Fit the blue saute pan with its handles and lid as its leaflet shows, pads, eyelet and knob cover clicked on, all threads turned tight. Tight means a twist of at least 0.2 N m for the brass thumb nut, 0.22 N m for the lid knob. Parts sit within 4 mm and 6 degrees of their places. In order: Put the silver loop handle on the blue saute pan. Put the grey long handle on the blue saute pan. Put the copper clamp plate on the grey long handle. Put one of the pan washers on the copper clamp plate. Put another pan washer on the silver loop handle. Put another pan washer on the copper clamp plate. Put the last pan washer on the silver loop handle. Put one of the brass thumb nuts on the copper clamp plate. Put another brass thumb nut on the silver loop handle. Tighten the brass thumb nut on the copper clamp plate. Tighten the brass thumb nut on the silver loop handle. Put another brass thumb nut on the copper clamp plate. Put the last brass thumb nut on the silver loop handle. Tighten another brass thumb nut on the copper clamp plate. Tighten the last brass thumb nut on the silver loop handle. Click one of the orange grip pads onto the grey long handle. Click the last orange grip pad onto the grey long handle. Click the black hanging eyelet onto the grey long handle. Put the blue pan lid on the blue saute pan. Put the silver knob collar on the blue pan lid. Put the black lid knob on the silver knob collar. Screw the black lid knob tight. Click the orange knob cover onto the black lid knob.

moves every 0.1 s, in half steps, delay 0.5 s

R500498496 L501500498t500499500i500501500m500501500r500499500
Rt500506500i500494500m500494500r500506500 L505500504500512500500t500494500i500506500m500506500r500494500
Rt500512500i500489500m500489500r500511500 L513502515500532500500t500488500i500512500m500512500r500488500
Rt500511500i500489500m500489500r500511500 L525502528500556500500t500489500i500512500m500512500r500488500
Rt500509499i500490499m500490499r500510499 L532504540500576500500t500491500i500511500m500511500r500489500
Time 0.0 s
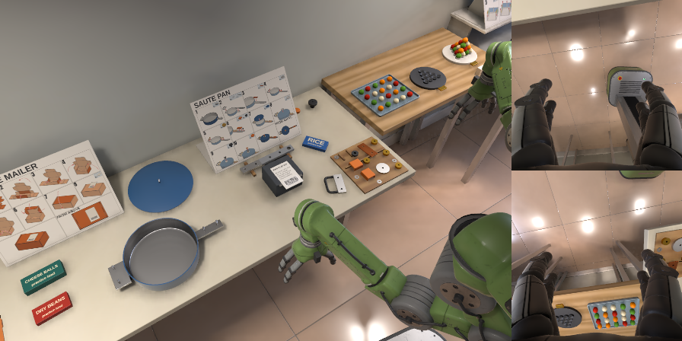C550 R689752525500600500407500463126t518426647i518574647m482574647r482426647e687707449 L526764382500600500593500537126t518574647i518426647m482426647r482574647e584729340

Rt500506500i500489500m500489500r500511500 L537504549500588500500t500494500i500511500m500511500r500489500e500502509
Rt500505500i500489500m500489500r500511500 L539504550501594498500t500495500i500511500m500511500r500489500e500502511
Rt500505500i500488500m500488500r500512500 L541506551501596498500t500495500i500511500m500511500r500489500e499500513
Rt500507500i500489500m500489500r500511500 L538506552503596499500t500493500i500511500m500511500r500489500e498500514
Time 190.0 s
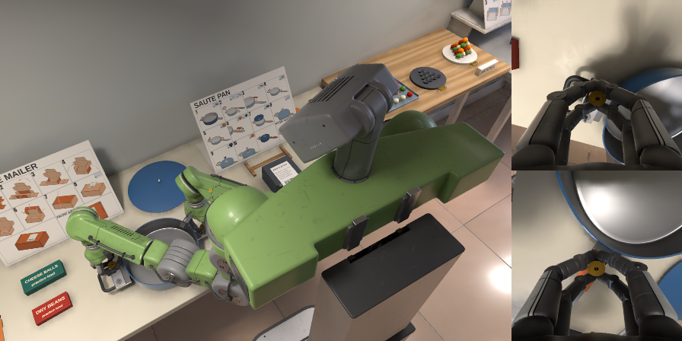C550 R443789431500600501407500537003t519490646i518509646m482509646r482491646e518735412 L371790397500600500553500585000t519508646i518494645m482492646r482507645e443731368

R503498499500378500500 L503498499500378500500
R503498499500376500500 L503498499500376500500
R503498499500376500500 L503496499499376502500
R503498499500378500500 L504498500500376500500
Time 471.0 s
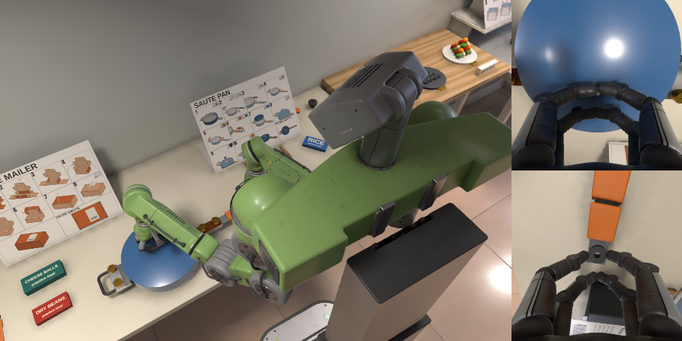C550 R490791462500600499432501574023t519482646i518521647m482506646r482494646e555739421 L407784414498600503416500446000t520509632i518493631m482495629r482505630e472739372

R503474499t500499500i500501500m500501500r500499500 L503498499t500501500i500500501m500501500r500499500
R502466501t500496500i500504500m500505500r500495500 L503484499500500500500t500502500i500499500m500499500r500501500
R502470501t500496501i500503501m500510500r500490500 L503466499t500502500i500498500m500499499r500501499
R503480499t500498501i500501501m500510500r500490500 L502454501t500503499i500497499m500498499r500502499
Rt500501501i500498501 L503458499t500505499i500494499m500495499r500506499
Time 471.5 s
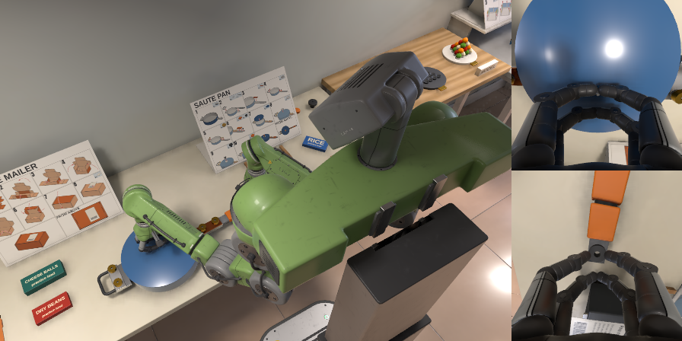C550 R490790462500600499432500574018t519484646i518519646m482506646r482494646e555739422 L407784413498600503416500446000t518509632i518493631m482495629r482505630e472739372

Rt500501500i500497500r500496500 L503474499t500508499i500490499m500490500r500511500
Lt500505500
Lt500503499
Li500498500
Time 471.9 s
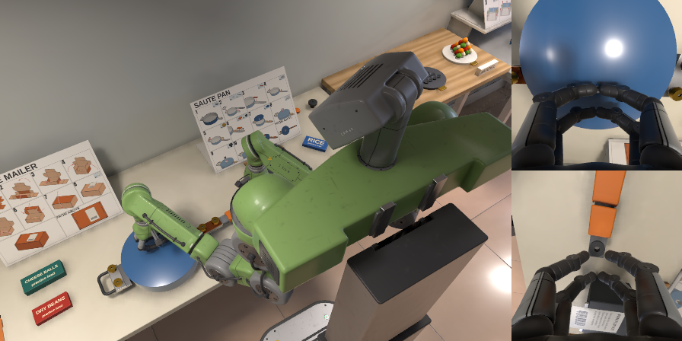C550 R490784462500600499432500574022t519482646i518520646m482511646r482490646e554737422 L407781414498600504415500447003t518511632i518492632m482493630r482507631e472738372

Ri500501500 L503498499
Rt500492503i500508502m500508502r500492502
R503498499t500474506i500526505m500526505r500474505
Rt500456503i500544503m500544503r500456503
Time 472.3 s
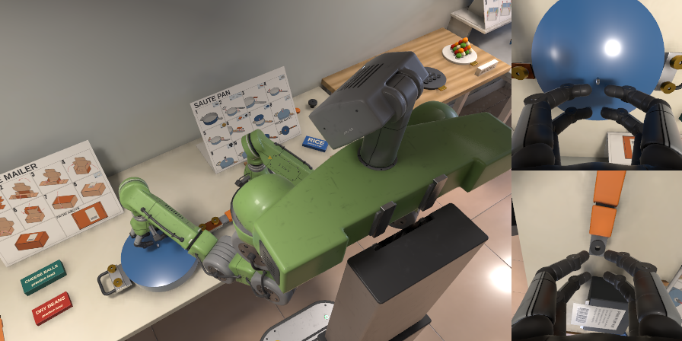C550 R490783462500600499432500574020t519482646i518518647m482518646r482482647e554736422 L407775414498600504415500447018t518518631i518484630m482485630r482515630e471735372

Rt500457498i500546498m500547498r500453498
Rt500469495i500533495m500533495r500467495
Ri500516495
hold
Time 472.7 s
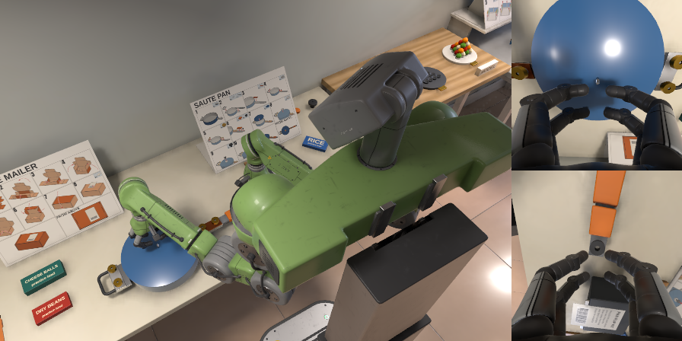C550 R490783462500600499432501574028t519478648i518522648m482522648r482478648e554736422 L407775414498600504415500447021t518519630i518482630m482483630r482518630e471735372

hold
R512474503t500505500i500498500m500498500r500502500
R526452509t500512500i500492500m500492500r500508500
R558448521502502501500i500488500m500489500r500511500
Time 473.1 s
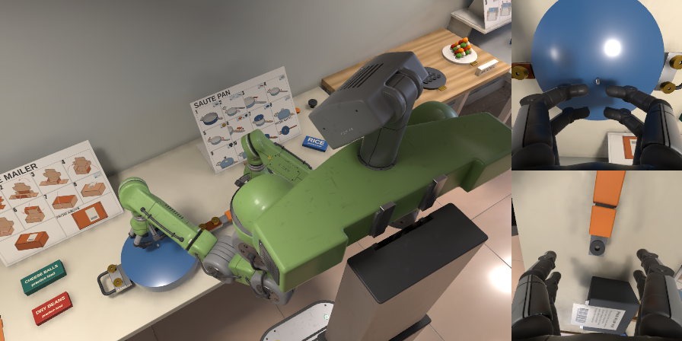C550 R490783462500600499432501574125t519429648i518571648m482571648r482429648e554736422 L407775414498600504415500447021t518519630i518482630m482483630r482518630e471735372

R593460532t500509499i500489499m500489499r500510499e552480492 Le499502502
R618478545t500506499i500489499m500490499r500510499e563484491 Le499504502
R625492553499502497500t500505500i500489500m500489500r500510500
R624502561499502497500t500505500i500487500m500488500r500512500
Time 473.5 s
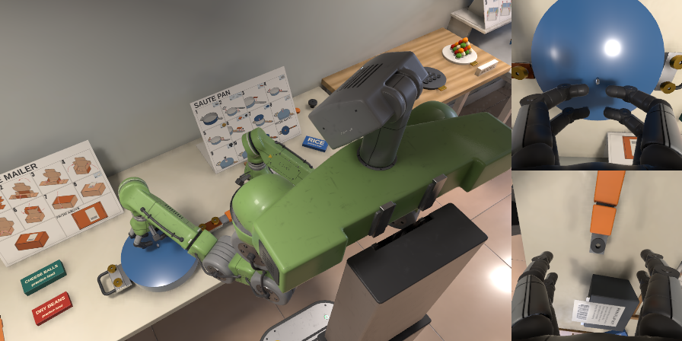C550 R491780462500600500432500574126t519429647i518572647m482572647r482428647e555736422 L407776414498600504415500447021t518519630i518482630m482483630r482518630e471735372

R621500568t500506500i500487498m500488500r500512500
R616500575t500507499i500488493m500488495r500511497
R614500578501502498500t500508500i500487487m500488490r500512491
R617500573t500508500i500494493m500490489r500512486
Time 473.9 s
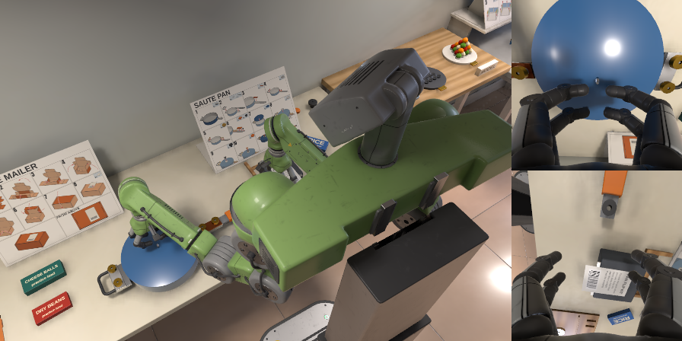C550 R511773470499600500433499574099t519442647i518557646m482558646r482442647e565732420 L407775414498600504415500447021t518519630i518482630m482483630r482518630e471735372

R622500566t500509496i500496493m500496493r500505493
R628500556t500509492i500498497m500497495r500503494
R632500547501502498500t500509489i500498497
R634500533t500505493
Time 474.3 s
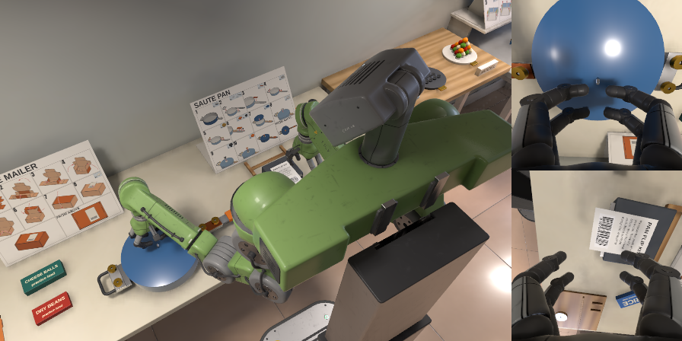C550 R535773484499600499434500575075t519449646i518540642m482542644r482456645e574732421 L407775414498600504415500447021t518519630i518482630m482483630r482518630e471735372

R636498523502502496500t500503494m500500499
R640498515t500502499i500498499m500498499r500502499
R638502510501502498500t500502502i500495499m500495499r500505499
R636508503t500501499i500501500m500501500r500499500
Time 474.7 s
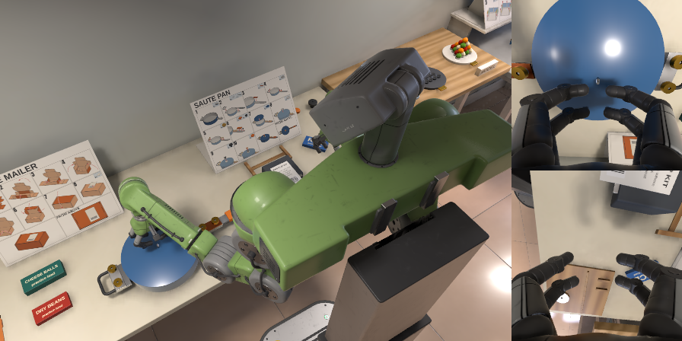C550 R560773498499600499434500575056t519461641i518534633m482534634r482466634e579731425 L407775414498600504415500447021t518519630i518482630m482483630r482518630e471735372

R630522498m500502500r500498500
R597556497t500500497
R563584497501502498500i500501500
R529584498
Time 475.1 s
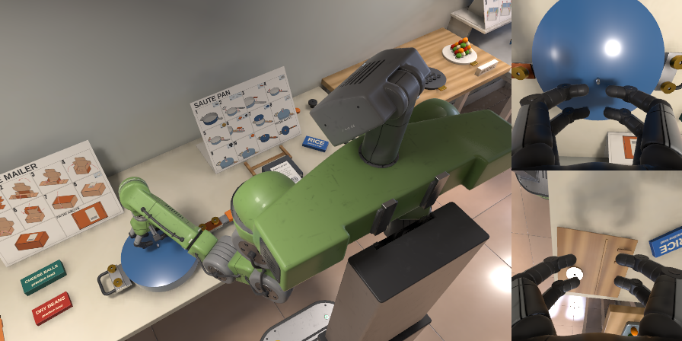C550 R588773502499600500435500576050t519466635i518532632m482533633r482467632e585729427 L407775414498600504415500447021t518519630i518482630m482483630r482518630e471735372

R512564499
R503534497
R501510498
R499500497
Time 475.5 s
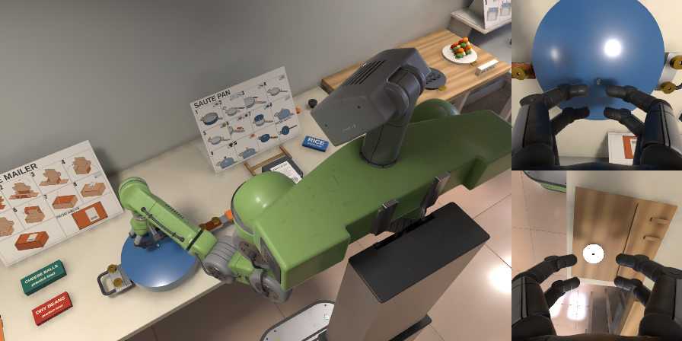C550 R611782502499600499436500577051t519467633i518533632m482533632r482466632e592731429 L407775414498600504415500447021t518519630i518482630m482483630r482518630e471735372

hold
R501500498
hold
R503502499
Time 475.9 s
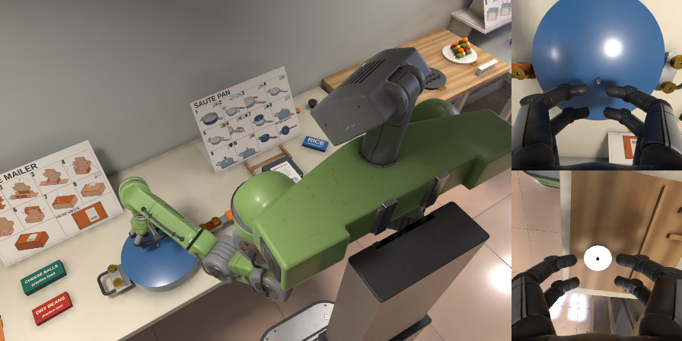C550 R614793502499600500436500577051t519467633i518533632m482533632r482466632e593737429 L407775414498600504415500447021t518519630i518482630m482483630r482518630e471735373

R502514501
R503528503501502498500
R501534503
R502534501
R501532498
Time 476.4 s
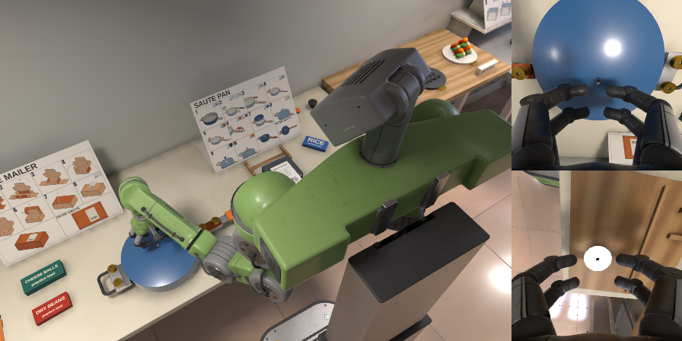C550 R614793502500600500436500577051t519467633i518533632m482533632r482466632e593737428 L407775414498600504415500447021t518519630i518482630m482483630r482518630e471735373

R502528496
R501516498
hold
R501500498
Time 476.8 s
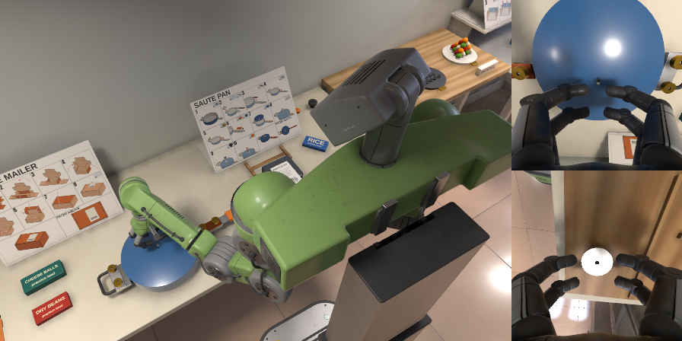C550 R614799503500600500437500578051t519467633i518533632m482533632r482466632e593739429 L407775414498600504415500447021t518519630i518482630m482483630r482518630e471735372

Rt500503498i500497498m500497498r500503498
Rt500505498i500495498m500495498r500506498
hold
Ri500495500m500495500r500505500
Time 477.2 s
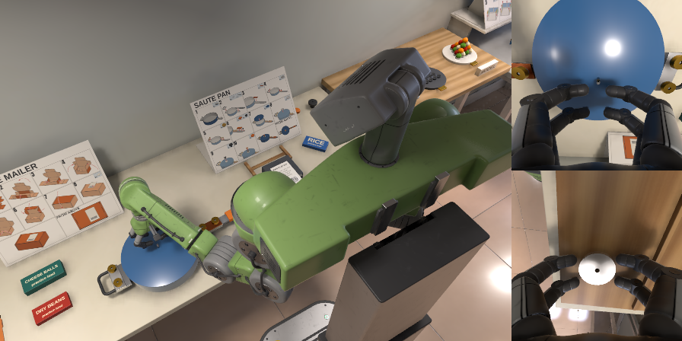C550 R614804503500600500437500578050t519467633i518533632m482533632r482466632e593741429 L407775414498600504415500447021t518519630i518482630m482483630r482518630e471735373

Rt500502500i500495500m500495500r500505500
Rt500507500i500495500m500495500r500505500
Rt500505500i500495500m500495500r500505500
Rt500501500i500501500m500495500r500499500
Rt500499499i500497499m500498499r500502499
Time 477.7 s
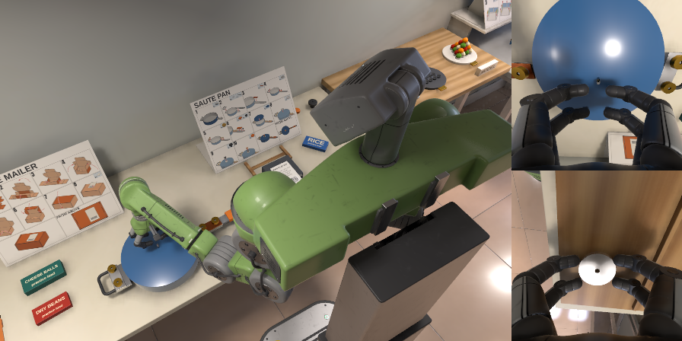C550 R614804503500600500437500578042t519471631i518529630m482529630r482471630e593741429 L407775414498600504415500447021t518519630i518482630m482483630r482518630e471735373

Rt500501498i500494497m500495497r500506497
R501498498i500494498
R501490498m500496498r500506498
R501482498
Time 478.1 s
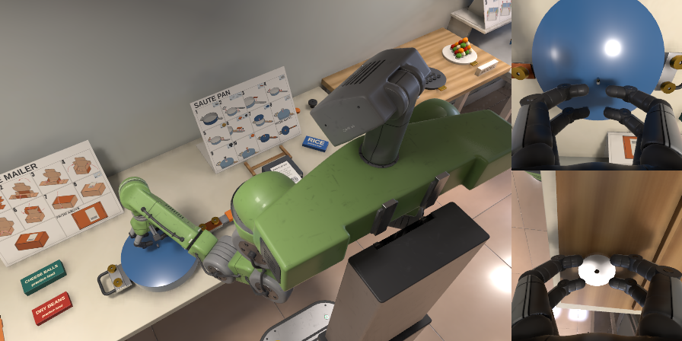C550 R614804503500600500437500578035t519474631i518525631m482524631r482475631e593741429 L407775414498600504415500447021t518519630i518482630m482483630r482518630e471735373

R501474498
R501468498
R501466498
R501470498
R500480500
hold
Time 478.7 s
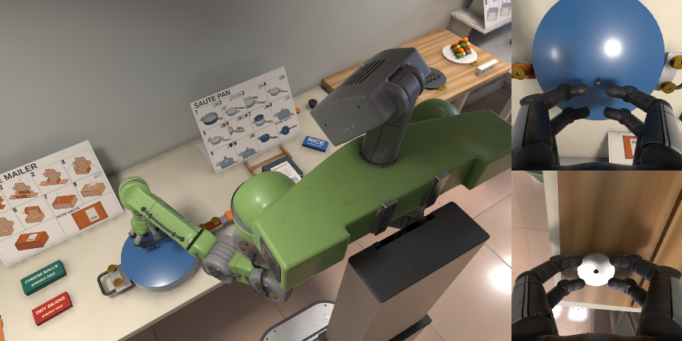C550 R614802503501600500437500578034t519474630i518525630m482524630r482475630e593740429 L407775414498600504415500447021t518519630i518482630m482483630r482518630e471735373

hold
R501498498
R501492498500496500500
R499466497500474500500
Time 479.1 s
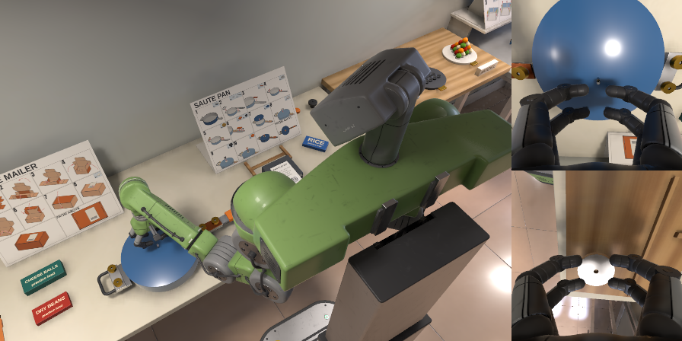C550 R614796503500600500437500578034t519474630i518525630m482524630r482475630e593739429 L407775414498600504415500447021t518519630i518482630m482483630r482518630e471735373

R496440498500450500500
R492422499500434500500
R487420499498428499500t500503499i500494498m500495498r500507497
R477426497497424501500i500493498m500494498r500508497
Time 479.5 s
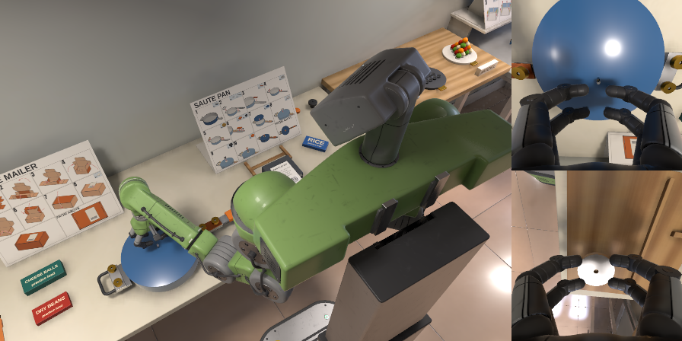C550 R614795503500600500437500578034t519474630i518524630m482524630r482475630e593738429 L407775414498600504415500447021t518519630i518482630m482483630r482518630e471735372

R468436499497424501500t500504499
R450454500498424499500i500493497e486460498 Le499502502
R433470499500424500500
R417484494499424502500
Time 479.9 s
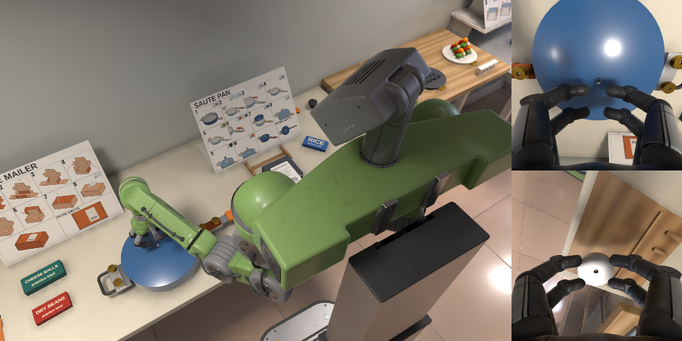C550 R613782503501600501413500549034t519474630i518524630m482523630r482475630e593734429 L407775414498600504415500447021t518519630i518482630m482483630r482518630e471735373

R409494493499426502500e477500492
R406498491499426502500e476506494
R406500490499426502500e476508496
R405498487500424500500
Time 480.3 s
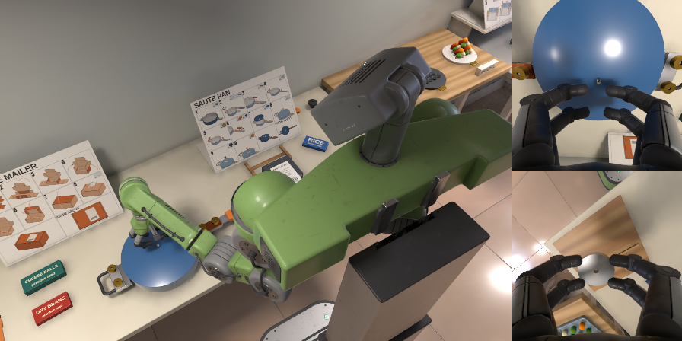C550 R604770503501600500400501496034t519474631i518524631m482523630r482475630e591725429 L407775414498600504415500447021t518519630i518482630m482483630r482518630e471735373

R406500485500424500500
R408498481499424502500
R409498478499426502500e479504497 Le499498502
R414498471499426502500e479506493
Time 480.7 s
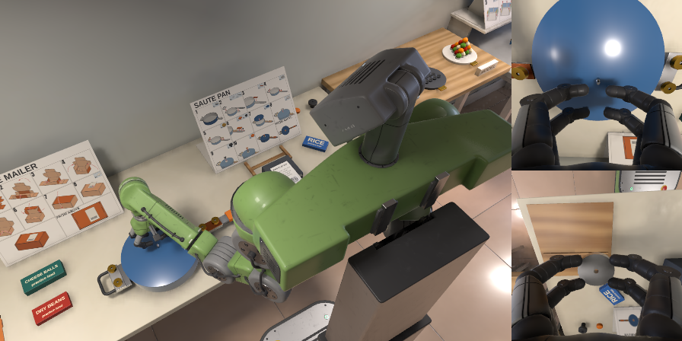C550 R585769502500600500417500445034t519474631i518524631m482523630r482475630e586724427 L407775414498600504415500447021t518519630i518482630m482483630r482518630e471736373

R417500466499426502500e482506492
R417498459499426502500e483502488
R420498454499426502500e485500485
R424498449499426502500e485502485
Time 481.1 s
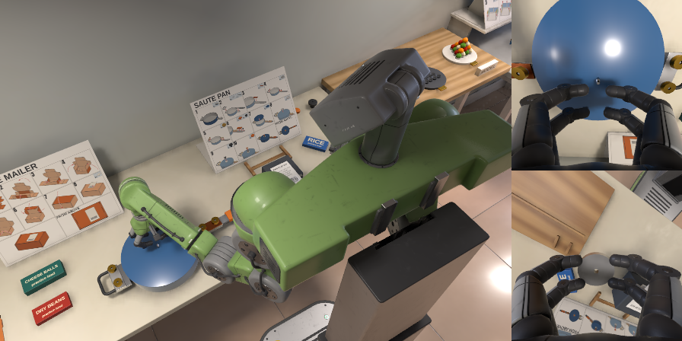C550 R565769499501600500459500409034t519474631i518524631m482523630r482475630e581723426 L407775414498600504415500447021t518519630i518482630m482483630r482518630e471736373

R424500445499424502500e486504483
R425500443499424502500e485506485
R425498443499426502500e483506488 Le499498502
R427498442499426502500
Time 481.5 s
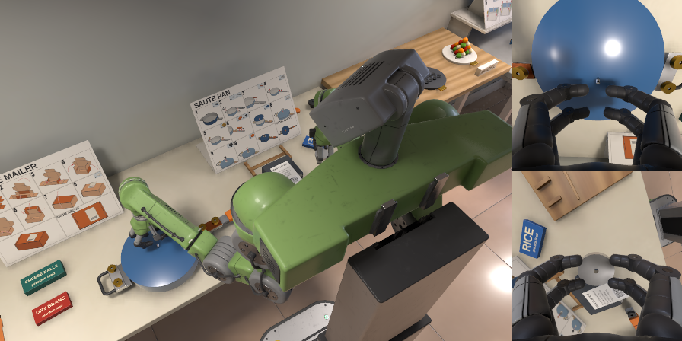C550 R547769492501600500512500401034t519474631i518524631m482523630r482475630e577724423 L407775414498600504415500447021t518519630i518482630m482483630r482518630e471736373

R425498443499426502500
R425500443499426502500
R424498445499424502500
R424496445499424502500
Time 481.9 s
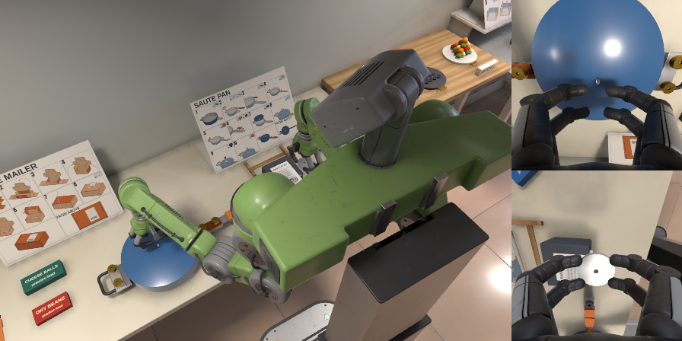C550 R530769481501600500563500422034t519474631i518524631m482523630r482475630e574725420 L407775414498600504415500447021t518519630i518482630m482483630r482518630e471736373

R424498445499426502500
R423498447499426502500
R423498447499426502500
R423498447499426502500
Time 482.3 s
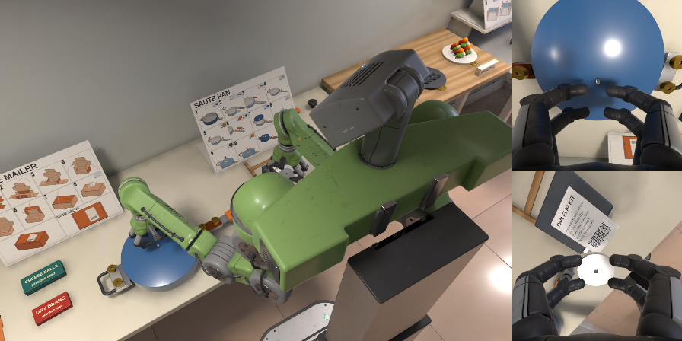C550 R514769469501600500594499466034t519474631i518524631m482523630r482475630e570724418 L407775414498600504415500447021t518519630i518482630m482483630r482518630e471736373

R423498447499426502500
R422496448498426504500
R422498448498424504500e444492497 Le499498502
R425500447499426502500
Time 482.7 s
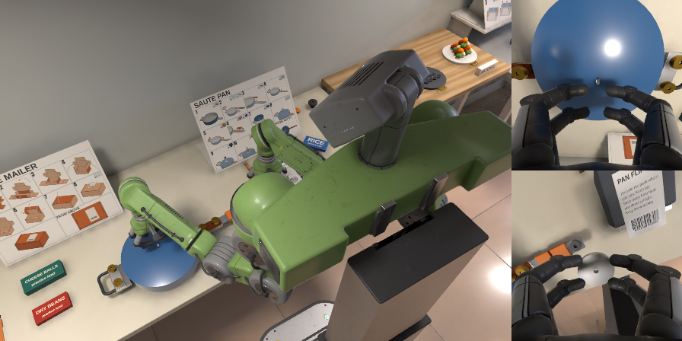C550 R497769457501600500598499521034t519474631i518524631m482523630r482475630e562721417 L407775414498600504415500447021t518519630i518482630m482483630r482518630e471736373

R426500450499426502500
R428502451498426504500
R432506455498428504500
R446512463498436504500
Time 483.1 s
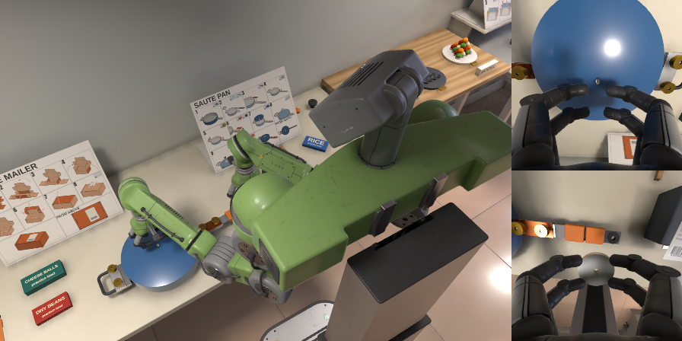C550 R480769446501600500572499569034t519474631i518524631m482523630r482475630e552718417 L407775414498600504415500447021t518519630i518482630m482483630r482518630e471736373

R465514476499450502500
R485510489501472503500
hold
R504500502t499502499i500494497m500495498
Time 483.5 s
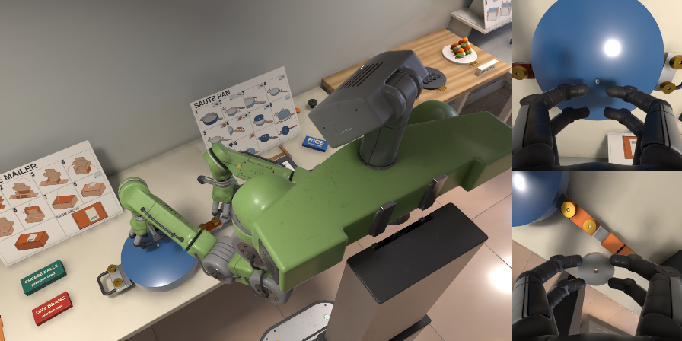C550 R464770436501600500526500597034t519474631i518524631m482523630r482475630e539715416 L407775414498600504415500447021t518519630i518482630m482483630r482518630e471735372

Ri500495498m500497499r500506498
hold
B500506500
B500516500
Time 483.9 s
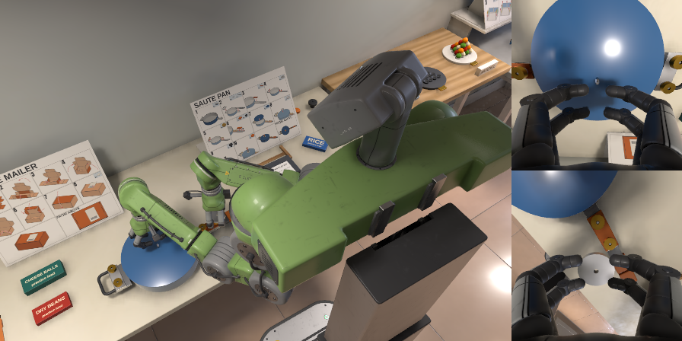C550 R457773431501600500495500600034t519474631i518524631m482523630r482475630e532712414 L407776414498600504415500447021t518519630i518482630m482483630r482518630e471735372

B501528500
B501538500
B501545500
B501550500
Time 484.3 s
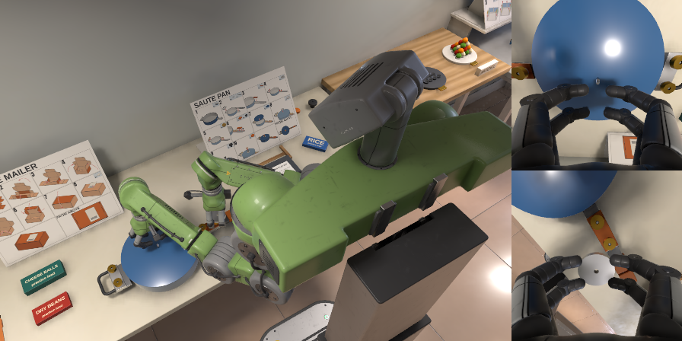C550 R457773431500600500496500600035t518474631i518525631m482524630r482475630e533713414 L407775414498600504415500447021t518519630i518482630m482483630r482518630e471735372

B502552500
B502552500
B502548500
B501541500
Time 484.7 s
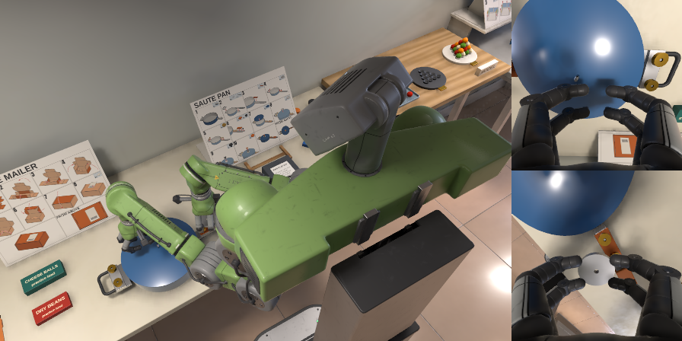C550 R447773426500600500496500600035t518474631i518525631m482524630r482475630e523713410 L396775408497600504415500447021t518519630i518482630m482483630r482518630e462735368

B501532500
B501522500
B500511500
hold
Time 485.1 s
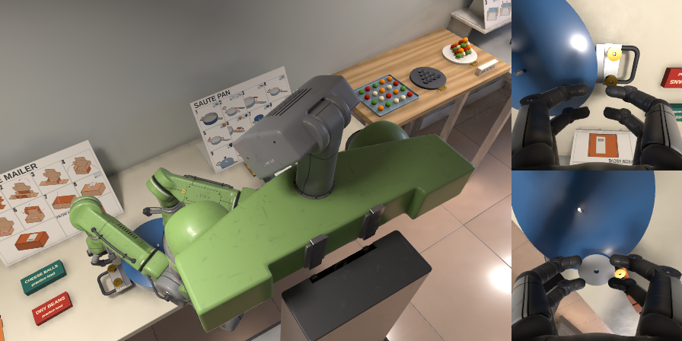C550 R426773416500600500496500600035t518474631i518525631m482524630r482475630e504713400 L376776398498600504415500447021t518519630i518482630m482483630r482518630e443735358

hold
hold
hold
hold
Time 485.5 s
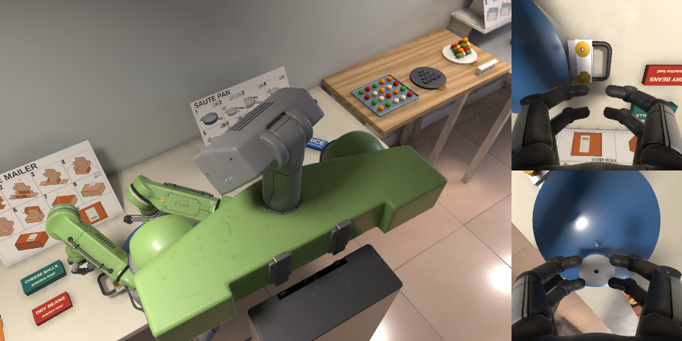C550 R415773410500600500496500600035t518474631i518525631m482524630r482475630e492713394 L364776392498600504415501447021t518519630i518482630m482483630r482518630e430735352

hold
hold
hold
hold
